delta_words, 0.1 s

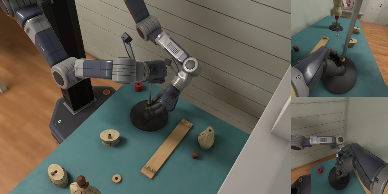R 24 718 724, -14 81 57, 97 0 23, 13, tips 15 33 124, 24 61 126, 6 61 125, -10 40 66, -21 39 59. L 27 929 727, -67 74 10, 15 1 99, 11, tips 16 -33 124, 24 -58 125, 7 -59 124, -10 -43 56, -22 -41 51. Base. Camera 989, 1 77 64, 100 -1 0

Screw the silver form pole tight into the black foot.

R left 1 away 1 ccw 1 close 1t500500500m500500500r500500500l501500499 L left 1 near 1 cw 1 tipright 1 close 11t501482494i498508497m500506498r500500500l500500500 B500500500
